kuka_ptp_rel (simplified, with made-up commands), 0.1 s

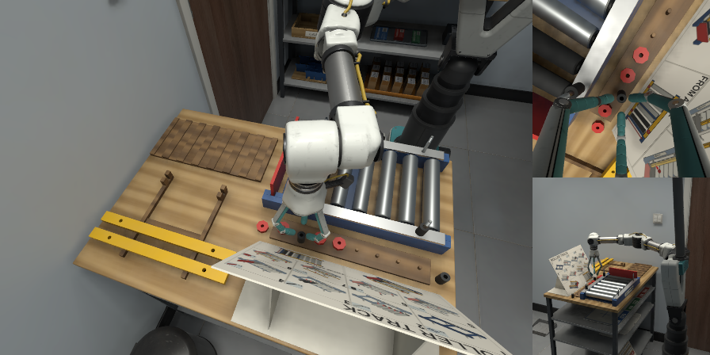R joints 101 32 -100 51 97 -87 16, 766 -368 70, 0 0 -100, 100 4 0, 30, tips 0 -21 200, 18 10 199, -18 11 199. Torso joints 270. Base. Camera 1037 -318 683, -52 -24 -82, -32 94 -7

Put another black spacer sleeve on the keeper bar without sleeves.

PTP_REL {A1 -0.74, A2 -0.02, A3 0.11, A4 -0.17, A5 -0.29, A6 0.61, A7 -0.12}
GRIP(29.3)
